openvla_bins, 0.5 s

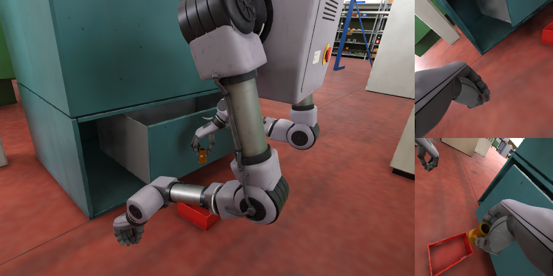R -19 62 1101, -6 93 37, -100 -3 -9, 26, tips 15 28 124, 23 70 126, 5 68 125, -12 62 122, -31 63 109. L -229 326 807, 1 93 36, 74 24 -63, 0, tips 15 -43 124, 21 -53 125, 5 -50 125, -11 -51 122, -29 -52 109. Base. Camera 858, 5 -91 -41

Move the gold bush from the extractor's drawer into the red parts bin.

129 211 156 127 157 138 29 128 128 128 128 128 128 128 128 128 128 128 128 128 128 128 128 128 128 128 128 128 0 128 128 128 128 128 128 128 128 128 128 128 128 128 128 128 128 128 128
